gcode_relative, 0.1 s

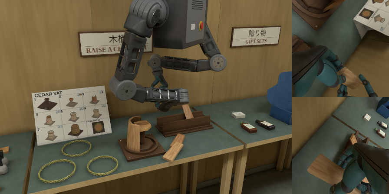R 196 -146 212, 31 26 -91, -59 -70 -40, 54, tips 15 4 124, 24 73 126, 6 72 125, -10 43 56. L 151 -91 203, 74 -67 6, -31 -26 91, 7, tips 15 -36 124, 23 -59 125, 5 -58 124, -10 -42 56. Base. Camera -464 1096 692, 48 -81 -33, -86 -51 -1

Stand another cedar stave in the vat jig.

T1 G91 G1 X0.0 Y0.0 Z0.0 A0.0 B0.0 C0.0 S84.5
T1 M100 (thumb) 0.0 -2.1 0.0
T1 M100 (index) 0.0 9.0 0.0
T1 M100 (middle) 0.0 8.8 0.0
T1 M100 (ring) 0.0 -0.5 2.5
T2 G91 G1 X0.0 Y0.0 Z0.0 A0.0 B0.0 C0.0 S0.0
